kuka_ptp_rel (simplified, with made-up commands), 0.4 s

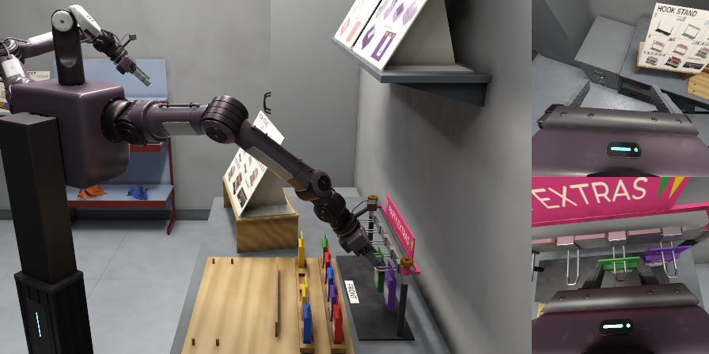R joints 31 104 -82 74 -13 -4 136, 290 -840 148, 33 -56 -76, -86 -51 1, 57. L joints 143 58 -121 96 -54 31 97, 586 220 510, 48 -50 -72, -72 -69 0, 110. Torso joints 850. Base. Camera -929 -1208 827, 81 48 -33, 51 -86 0

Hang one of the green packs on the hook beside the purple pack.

R: PTP_REL {A1 -0.01, A2 -1.62, A3 0.62, A4 -2.75, A5 -0.45, A6 1.01, A7 -0.65}
R: GRIP(54.1)
L: PTP_REL {A1 0.06, A2 0.10, A3 -0.01, A4 0.06, A5 -0.04, A6 0.00, A7 -0.04}
